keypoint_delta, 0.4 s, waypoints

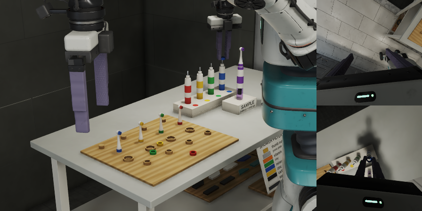R 248 588 2069, -2 100 8, 97 0 25, 21. L -135 377 954, 0 100 0, 17 0 99, 128. Base. Camera 769, -1 36 93, 100 2 0

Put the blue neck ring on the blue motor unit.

R499524500521501505480501495 L500500500 B500500500
